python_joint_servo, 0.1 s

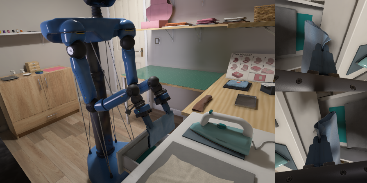R joints -20 2 118 -10 -91 -73, 517 -100 861, 51 0 -86, -86 0 -51, 3. L joints -20 2 118 -10 -90 -73, 516 102 861, 52 0 -86, 86 0 52, 3. Torso joints 624. Base. Camera 1000 -726 1380, -62 69 -36, 76 65 -6
right.servo_j([-0.344, 0.034, 2.059, -0.173, -1.583, -1.273])
right.gripper.move(0.003)
left.servo_j([-0.341, 0.029, 2.063, -0.174, -1.577, -1.274])
left.gripper.move(0.003)
torso.move(0.624)
base.move(0.000, 0.000, 0.000)

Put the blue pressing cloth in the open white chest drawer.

right.servo_j([-0.335, 0.026, 1.929, -0.169, -1.443, -1.257])
right.gripper.move(0.000)
left.servo_j([-0.326, 0.020, 1.936, -0.168, -1.437, -1.265])
left.gripper.move(0.000)
